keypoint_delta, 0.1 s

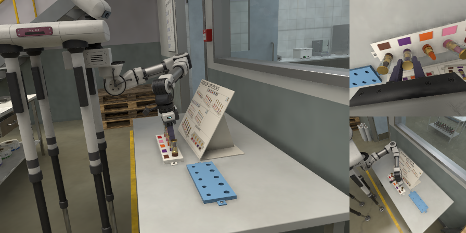R -38 388 1095, 12 99 3, -17 -1 99, 25. Base. Camera 459, -2 26 97, 100 7 0

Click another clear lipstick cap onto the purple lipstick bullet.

R500501500504500482498499520 B500500500
